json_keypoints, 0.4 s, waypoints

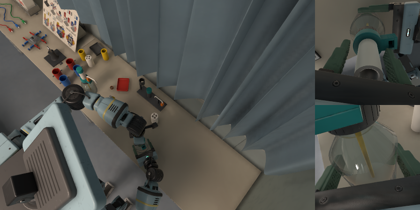R 417 -53 64, 44 83 -33, 88 -47 0, 82. L 415 -57 191, -1 -1 -100, -72 -69 1, 57. Base. Camera 219 -314 1282, 34 25 -91, 61 -79 1
{"right": {"points": [363.8, -152.6, 103.7, 372.4, -28.8, 63.9, 462.1, -76.8, 63.8]}, "left": {"points": [416.1, -55.8, 311.1, 387.3, -83.3, 191.5, 443.3, -29.9, 190.7]}, "base": [0.0, 0.0, 0.000]}

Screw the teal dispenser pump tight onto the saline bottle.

{"right": {"points": [364.1, -152.3, 102.5, 376.4, -30.9, 62.2, 457.8, -74.4, 61.7]}, "left": {"points": [417.3, -55.3, 311.4, 420.8, -94.6, 191.6, 412.0, -17.8, 191.1]}}
